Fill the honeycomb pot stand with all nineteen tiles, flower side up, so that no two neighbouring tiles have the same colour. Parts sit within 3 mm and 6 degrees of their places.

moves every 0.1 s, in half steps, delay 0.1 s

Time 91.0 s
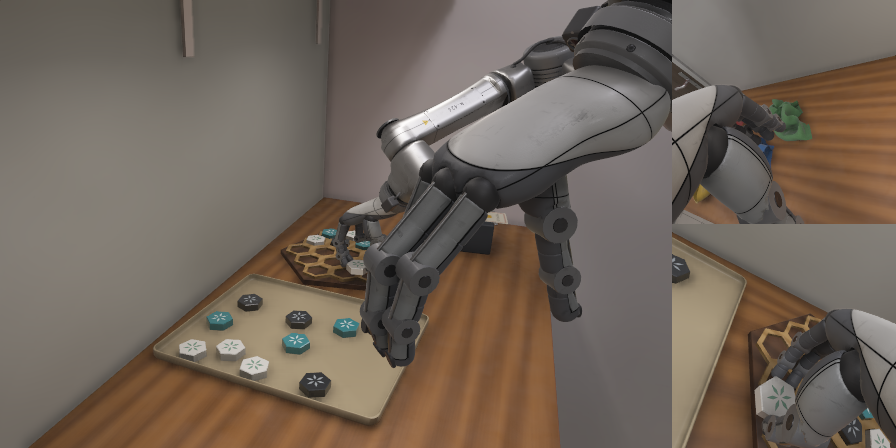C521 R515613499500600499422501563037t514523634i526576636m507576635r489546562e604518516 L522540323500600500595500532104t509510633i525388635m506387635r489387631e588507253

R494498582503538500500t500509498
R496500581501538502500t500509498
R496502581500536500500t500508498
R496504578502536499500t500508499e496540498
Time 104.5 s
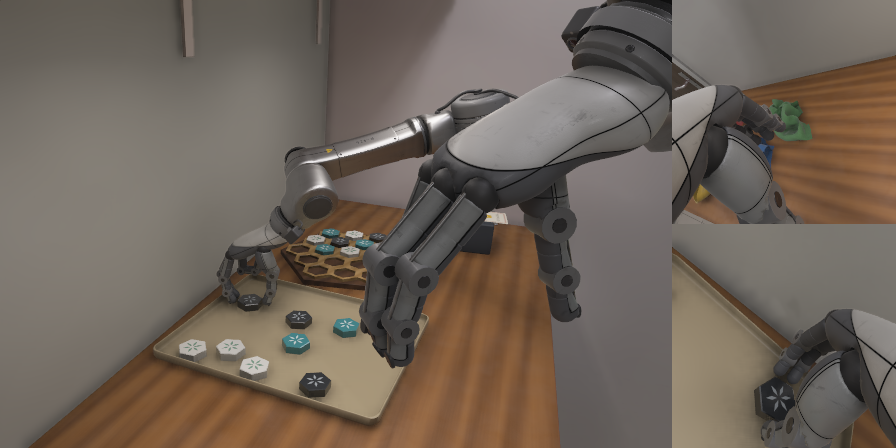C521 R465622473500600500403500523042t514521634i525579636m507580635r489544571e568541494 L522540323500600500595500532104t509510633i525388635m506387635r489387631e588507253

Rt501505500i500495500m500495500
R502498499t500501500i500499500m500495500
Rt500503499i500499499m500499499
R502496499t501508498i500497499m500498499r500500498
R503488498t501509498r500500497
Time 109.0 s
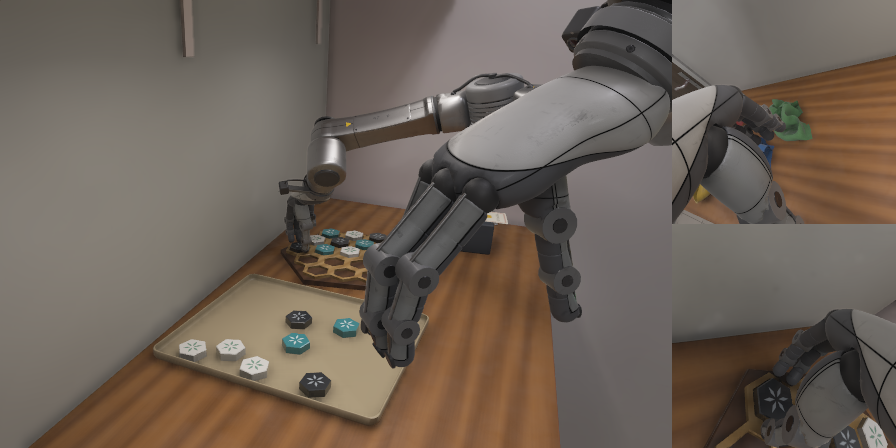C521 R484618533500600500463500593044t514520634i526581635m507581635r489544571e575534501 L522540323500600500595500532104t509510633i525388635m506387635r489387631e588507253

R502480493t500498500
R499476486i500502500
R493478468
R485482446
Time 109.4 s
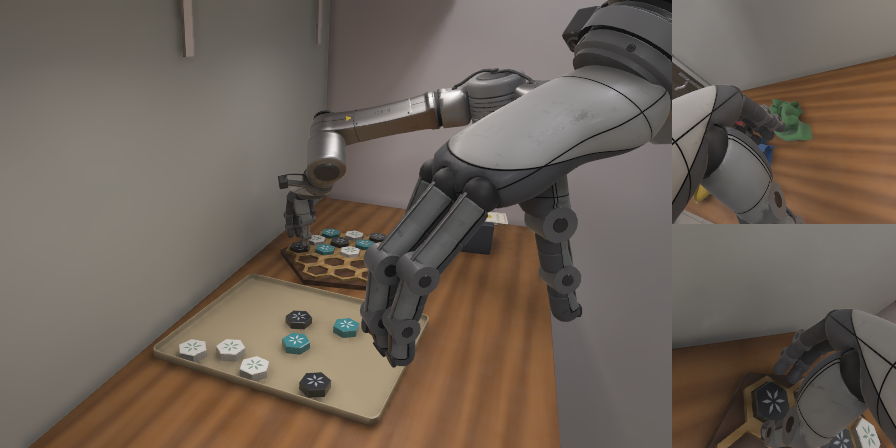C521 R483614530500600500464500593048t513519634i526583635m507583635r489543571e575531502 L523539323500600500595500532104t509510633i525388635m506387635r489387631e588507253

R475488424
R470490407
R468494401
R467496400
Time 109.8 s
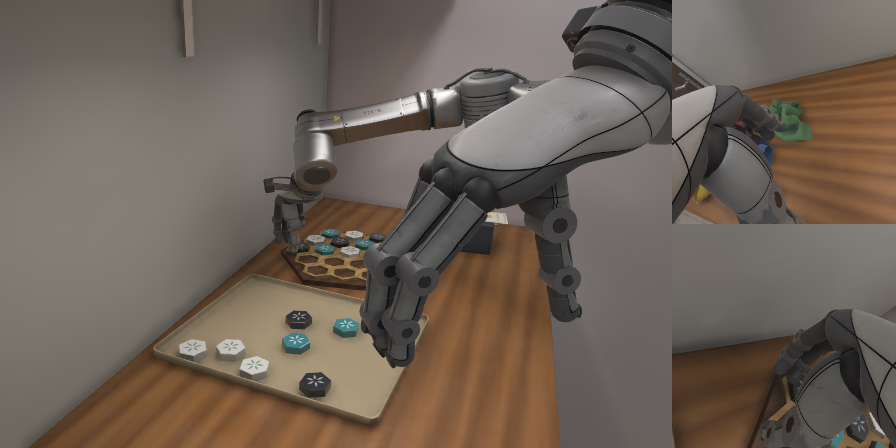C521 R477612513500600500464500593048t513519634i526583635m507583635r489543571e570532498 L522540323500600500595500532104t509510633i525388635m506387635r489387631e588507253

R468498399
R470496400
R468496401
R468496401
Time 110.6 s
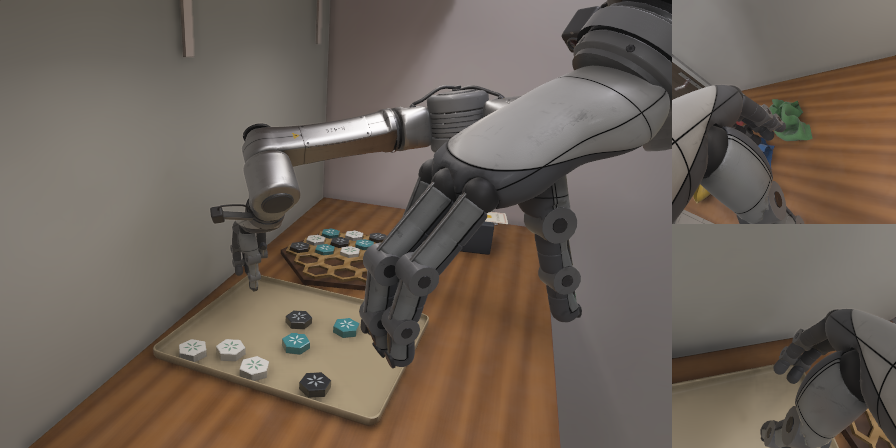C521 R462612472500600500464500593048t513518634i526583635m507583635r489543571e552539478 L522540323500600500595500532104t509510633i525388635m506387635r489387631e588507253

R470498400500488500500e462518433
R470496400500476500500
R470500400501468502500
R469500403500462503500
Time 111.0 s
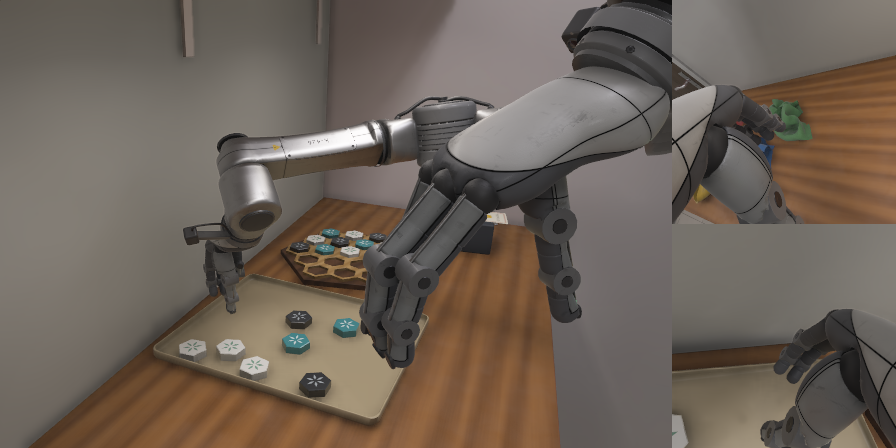C521 R455613451500600501450500587048t513518634i526583635m507583635r489543571e546541466 L522540323500600500595500532104t509510633i525388635m506387635r489387631e588507253

R472506411498462501500
R475506424498464501500
R483508445500472500500
R491506464500480500500
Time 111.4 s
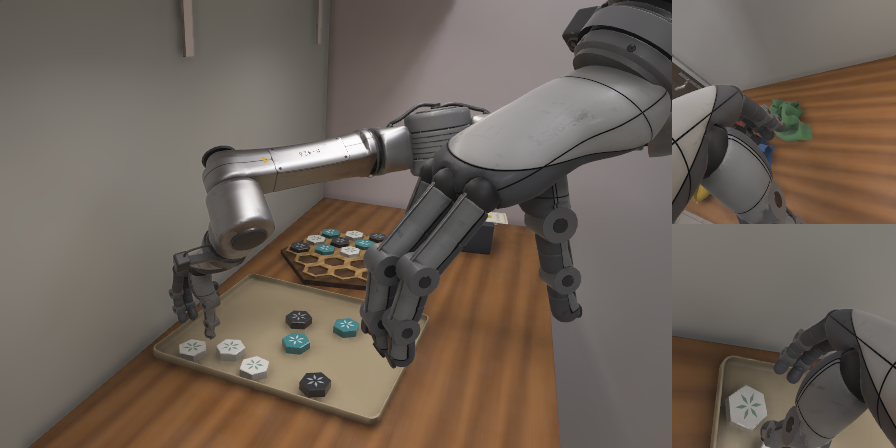C521 R449614436500600500431500572048t513518634i526583635m507583635r489543571e542543459 L522540323500600500595500532104t509510633i525388635m506387635r489387631e588507253

R498504481498490501500
hold
hold
hold
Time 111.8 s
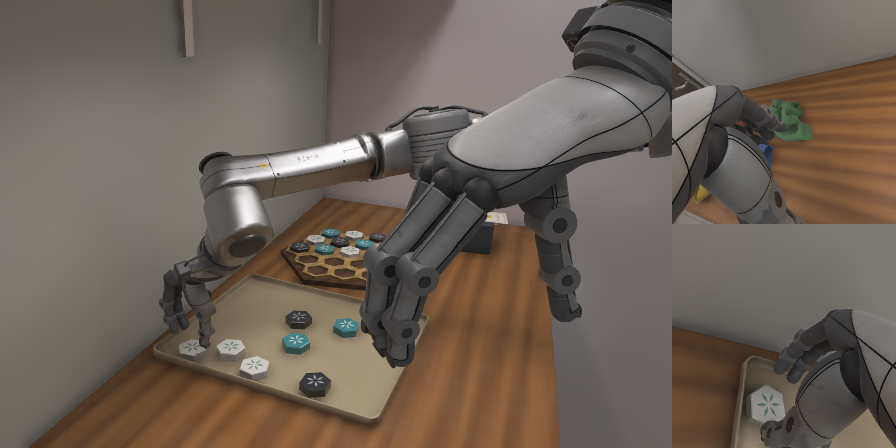C521 R448615433500600500427500569048t513518634i526583635m507583635r489543571e542543458 L522540323500600500595500532104t509510633i525388635m506387635r489387631e588507253

R503510500
R503524500
R503528500
R504520499t500503500i500498500m500498500
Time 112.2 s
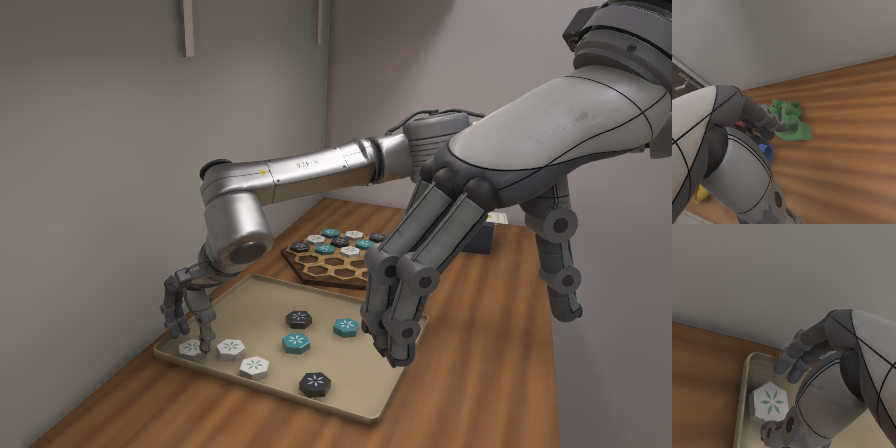C521 R448620434500600500427500569048t513518634i526583635m507583635r489543571e542545457 L522540323500600500595500532104t509510633i525388635m506387635r489387631e588507253

R504512499t501506500i500495500m500495500
R504506499i500495500m500495500
Rt501505500i500495500m500495500
Rt501504500i500495500m500495500
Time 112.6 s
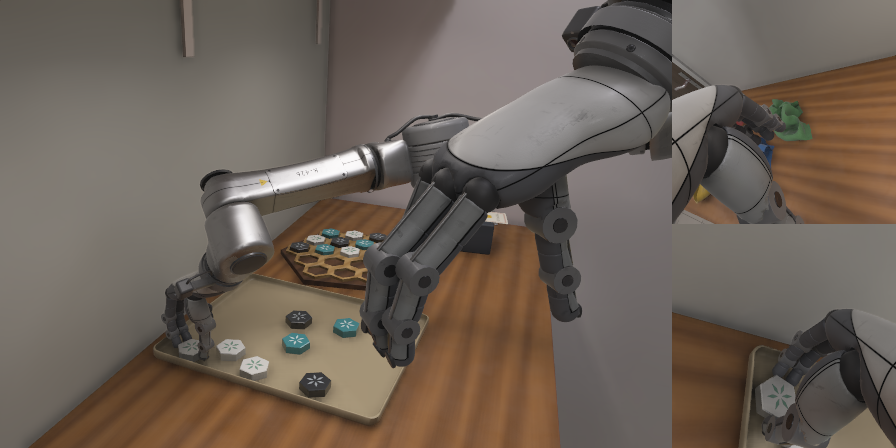C521 R448622434500600500427500569039t514523634i526578636m507578635r489543571e542546457 L522540323500600500595500532104t509510633i525388635m506387635r489387631e588507253

Rt500501500i499499500m500499500
Rt500506499i499498499m499498499r500500498
Rt501508498i499498499r500500497
R503488498t501509498i500496499m500496498r500500497
R504478499t500508499m500495499r500500497
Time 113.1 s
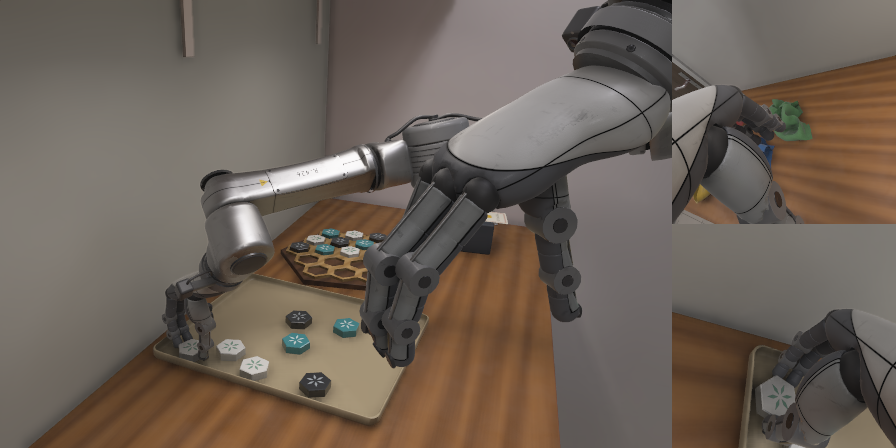C521 R448622434500600500427500569037t514525634i525578635m506578635r489544569e542546457 L522540323500600500595500532104t509510633i525388635m506387635r489387631e588507253

R505466504t500507499i500495499r500500497
R512462509500502500500t500507499r500500497
R527464522500506500500
R543472537500510500500t500508499m500496499r500501497e519494546
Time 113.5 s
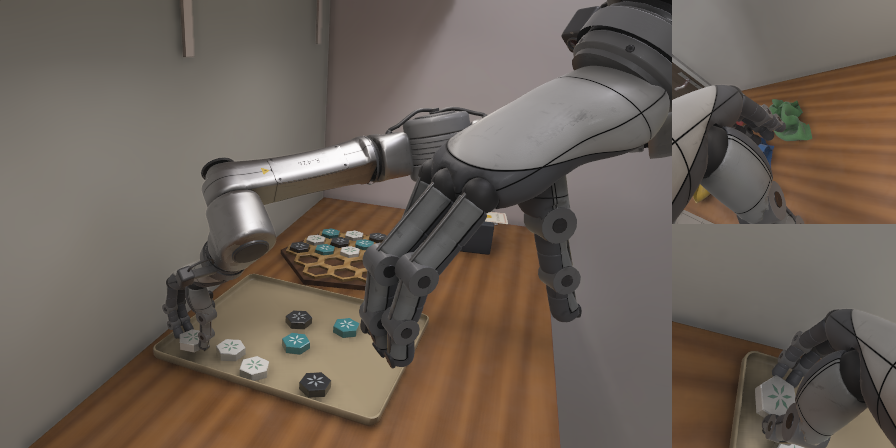C521 R450616435500600500428500570037t514524634i526577635m507577635r489544565e544543462 L522540323500600500595500532104t509510633i525388635m506387635r489387631e588507253

R561482557500510500500t500508499e531494564
R574488572500510500500t500508499r500501498e545494579
R583492580500512500500t500508499r500501499e550484583
R587496582500512497500t500508498e555480579
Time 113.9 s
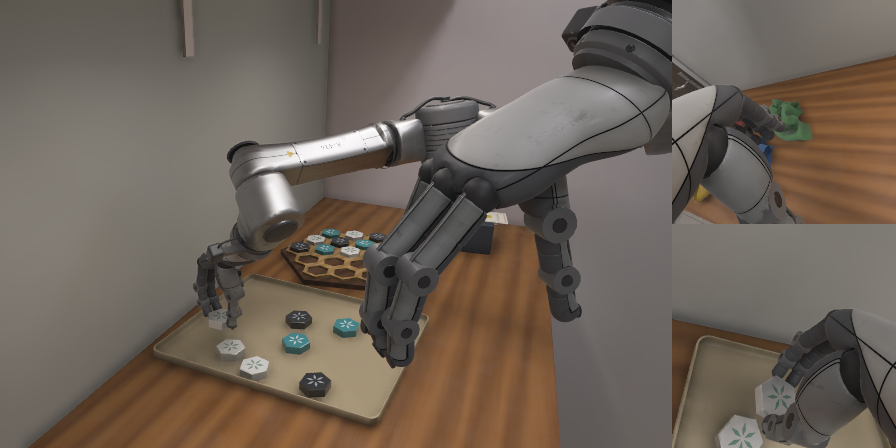C521 R462613447499600500433499575037t514524634i526577635m507577635r489545562e553540479 L522540323500600500595500531104t509510633i525388635m506387635r489387631e588507253

R587498582500510497500t500508498
R587498582499510498500t500508498
R588498584499512498500t500508499
R588498584500512497500t500508499
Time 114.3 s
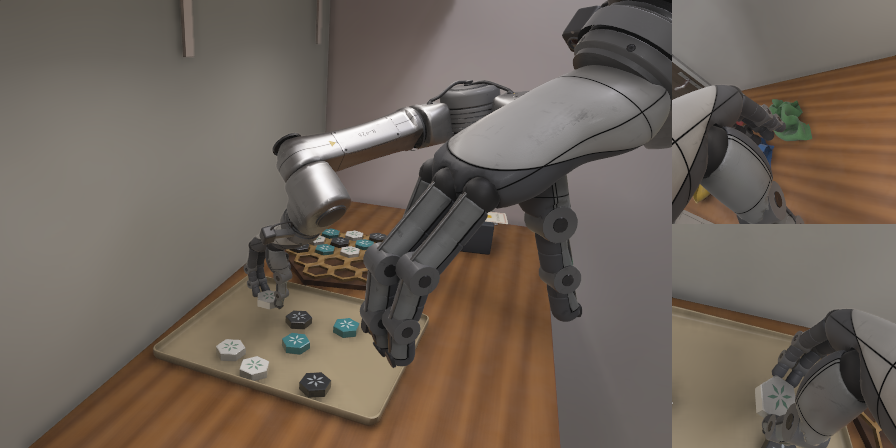C521 R480612464499600500439500579037t514524634i526577635m507577635r489545562e566533494 L522540323500600500595500531104t509510633i525388635m506387635r489387631e588507253

R588498584500512497500t500508499
R587498585500510500500t500508499
R586498583500510500500t500508499
R587498582500512497500t500508499
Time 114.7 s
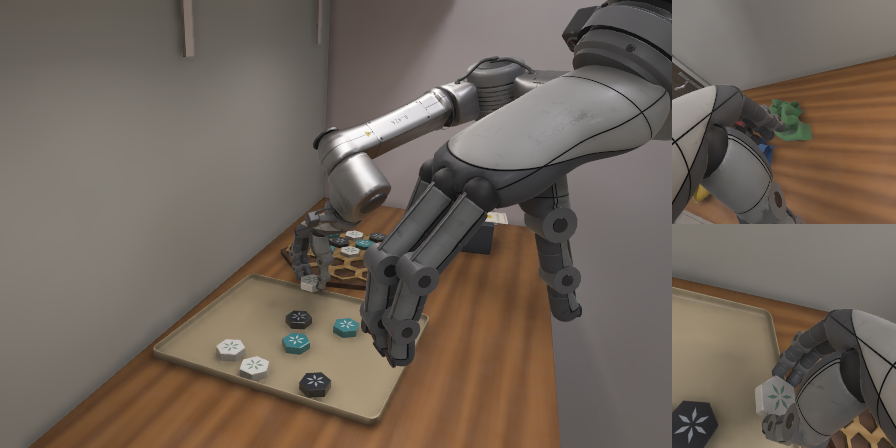C521 R498613482499600500445499584037t514524634i526577635m507577635r489545562e580522505 L522540323500600500595500531104t509510633i525388635m506387635r489387631e588507253

R587496582500512497500t500508498
R587496582500512500500t500508498
R584498582500510500500t500508498
R582500578499510498500t499508499
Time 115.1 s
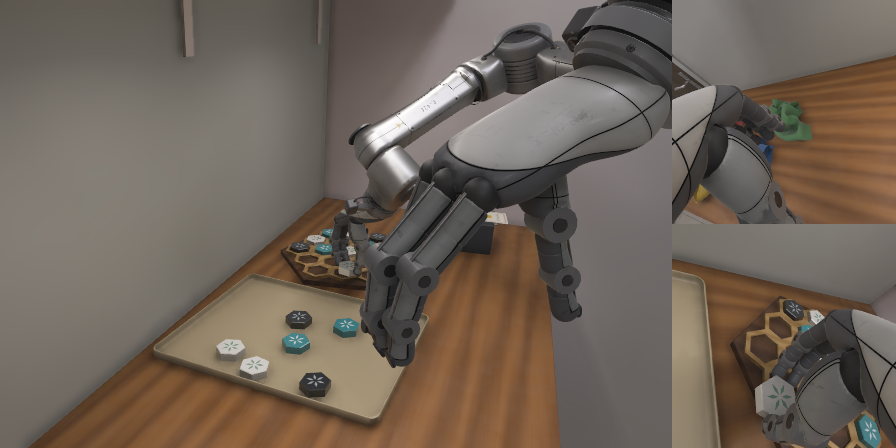C521 R515613499499600500453499588037t514524634i526577635m507577635r489545562e591508510 L522540323500600500595500531104t509510633i525388635m506387635r489387631e588507253

R572502568500510497500t499508499
R561504557502512499500t499508499
R545506539500510500500t499508499i499497500
R529506525500508500500t499508498
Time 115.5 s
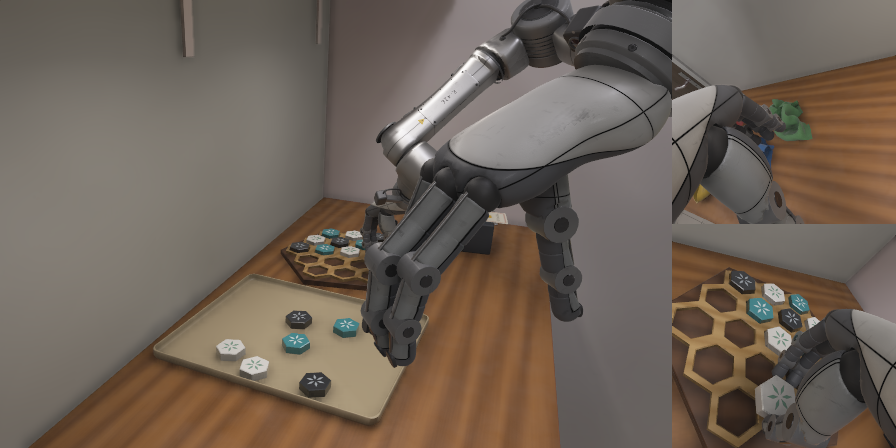C521 R529614512500600500459500591037t514524634i526577635m507577635r489545562e595499510 L523540323500600500595500532104t509510633i525388635m506387635r489387631e588507253

R516502511t499508498
R507500502t499508499
Rt499508499
Rt499508499
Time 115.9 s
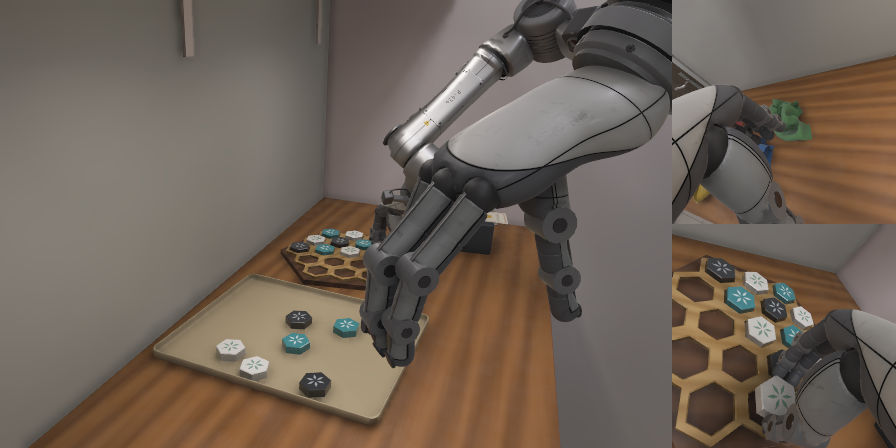C521 R532615515500600500462500592037t514524634i525577636m507577635r489545562e596499510 L522540323500600500595500532104t509510633i525388635m506387635r489387631e588507253

Rt499508498i500496499
R503504498t499508498
R503514498t499506499i500497500m500497499
R504516499t500502500i500499500m500499500
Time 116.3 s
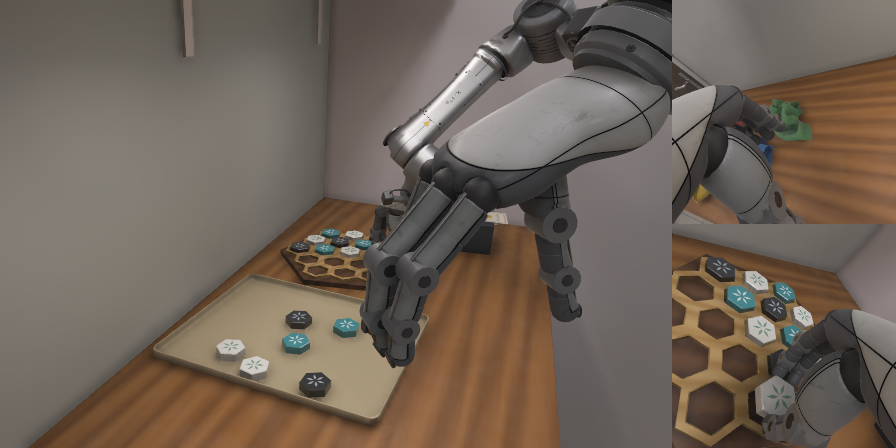C521 R532615515500600500462500592037t514524634i526577635m507577635r489545562e596499511 L522540323500600500595500532104t509510633i525388635m506387635r489387631e588507253

R503512500t500500501i500501500m500501500
R503506500t500499500
R502502499i500501500m500501500
Rt500499499i500502500m500502500
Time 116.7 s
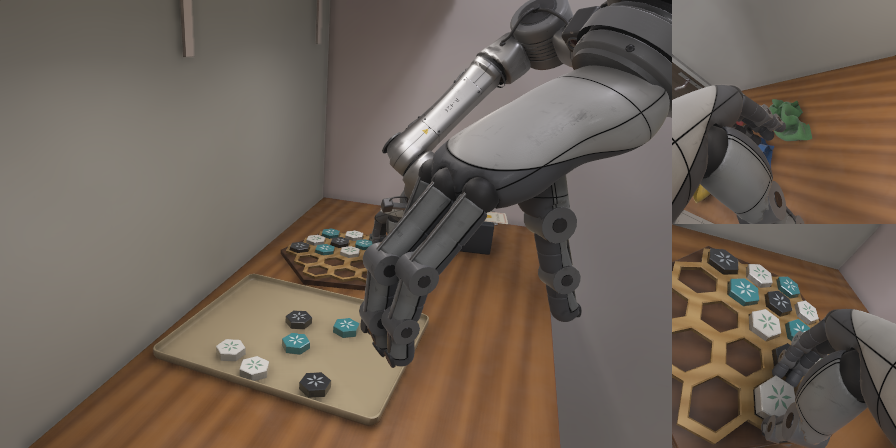C521 R532619515500600500462500592039t514522635i526578636m507578635r489545562e595502511 L522540323500600500595500532104t509510633i525388635m506387635r489387631e588507253

Rt500497500i500503500m500504500
R502494499m500504500
R503492500m500505500
hold
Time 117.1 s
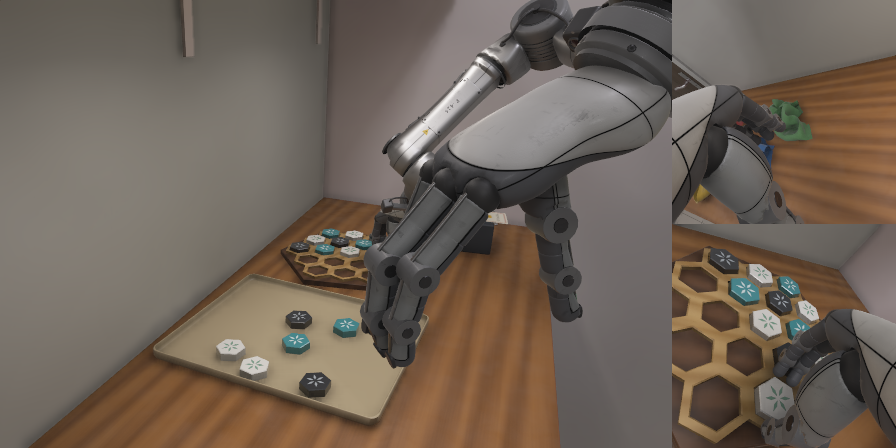C521 R532618515500600500462500592045t513520634i526581636m507581635r489545562e595502511 L522540323500600500595500532104t509510633i525388635m506387635r489387631e588507253

hold
Rm500502501
hold
R502496499
R502492499
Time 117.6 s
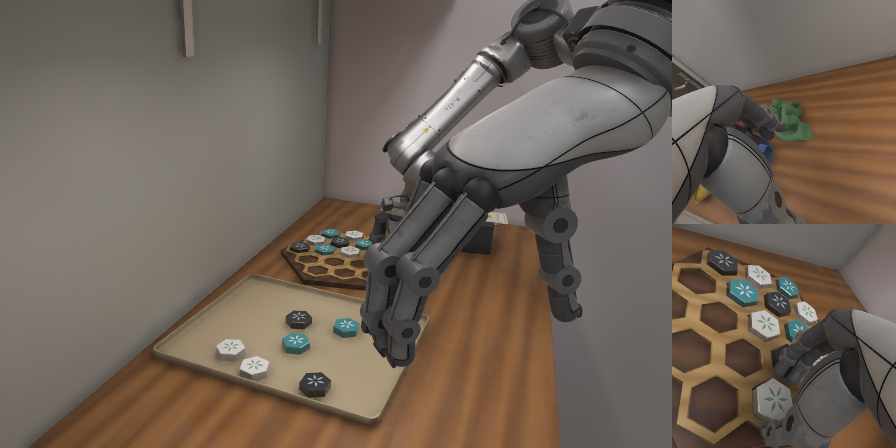C521 R532618515500600500462500592046t513519634i526581636m507582635r489545562e595502511 L522540323500600500595500532104t509510633i525388635m506387635r489387631e588507253

R502486499t500499500i500502500m500503501r500500501
R501480494500496500500t500498500m500502500r500499505
R499476486500492500500t500499500i500502500m500500499r500499506
R492478466500482500500r500499506
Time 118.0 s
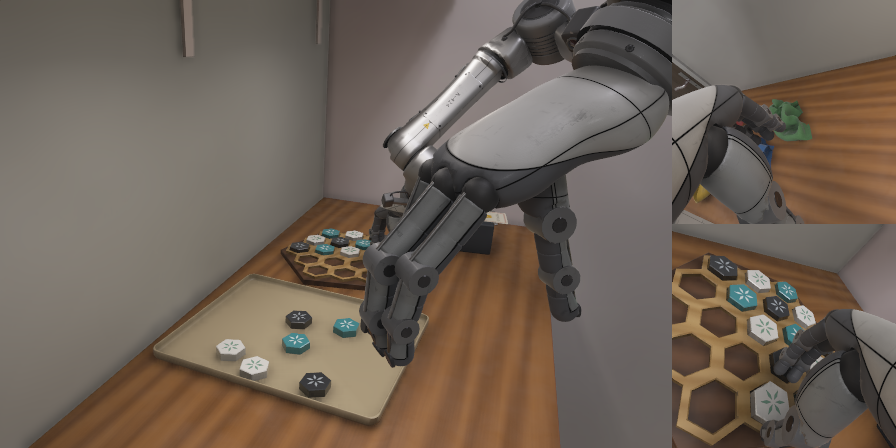C521 R531615514500600500459500591049t513518634i526583636m507584636r489544566e596499510 L522540323500600500595500532104t509510633i525388635m506387635r489387631e588507253

R483482445500472500500r500499504
R475488424500464500500r500499503
R468492409500462500500
R464496399500462500500
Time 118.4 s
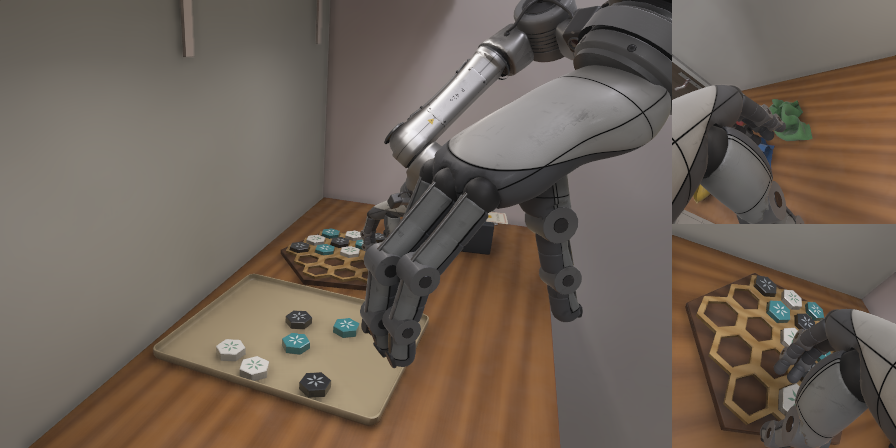C521 R526612499500600500439500579049t513518634i526583636m507583635r489543571e595500510 L522540323500600500595500532104t509510633i525388635m506387635r489387631e588507253

R464498397498462501500
R464498397498460501500
R466498398498460501500
R466500398498460501500
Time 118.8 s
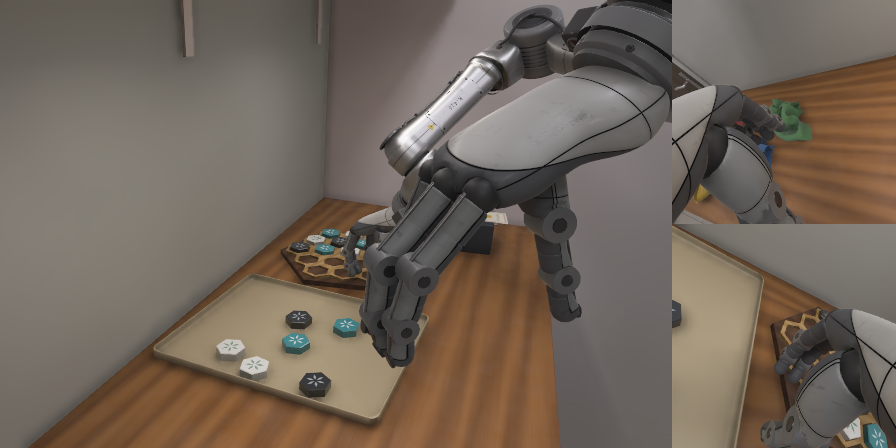C521 R518612478500600500419500559049t513518634i526583636m507583635r489543571e590509510 L522540323500600500595500532104t509510633i525388635m506387635r489387631e588507253

R466502398500462500500
R468506409500462500500
R474508422498466501500
R483508445498472501500
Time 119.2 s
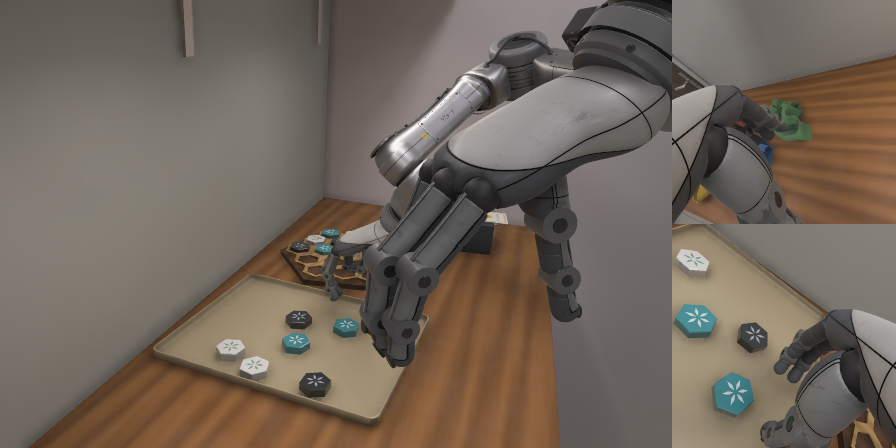C521 R511614459501600500407500536049t513518634i526583636m507583635r489543571e584519508 L522540323500600500595500532104t509510633i525388635m506387635r489387631e588507253

R491508464498480501500
R498504484
R501500494
hold
